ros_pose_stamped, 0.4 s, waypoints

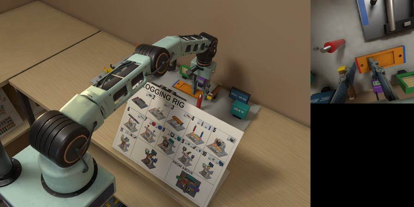R 761 -9 37, 11 0 -99, -2 100 0, 44. Base. Camera -199 -425 912, 60 41 -69, 61 -79 5
pose: {position: {x: 0.7608, y: -0.0086, z: 0.0374}, orientation: {x: -0.013, y: 0.998, z: -0.001, w: 0.054}}
gripper: {position: 0.0437}
base: {forward: 0.0000, left: 0.0000, turn_left: 0.000}

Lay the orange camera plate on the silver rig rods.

pose: {position: {x: 0.7607, y: -0.0086, z: 0.0373}, orientation: {x: -0.013, y: 0.999, z: -0.001, w: 0.053}}
gripper: {position: 0.0048}
base: {forward: -0.0001, left: 0.0001, turn_left: 0.000}
